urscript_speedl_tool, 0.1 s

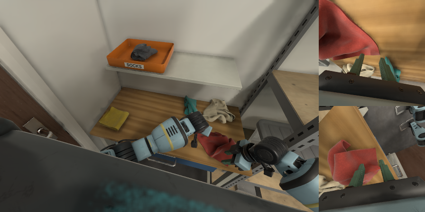R 311 598 229, -24 94 24, -56 7 -83, 40. L 220 597 377, 34 86 38, -81 6 58, 41. Base. Head 15 47. Camera 1443, 0 73 68, 100 0 0

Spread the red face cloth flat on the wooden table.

speedl(in_tool([0.025, 0.003, 0.059, 0.00, 0.00, 0.00]), a=5) # right
rq_move(163) # right
speedl(in_tool([0.027, -0.001, 0.053, 0.00, 0.00, 0.00]), a=5) # left
rq_move(159) # left
set_base([0.000, 0.000, 0.00])
set_head([0.00, 0.00])
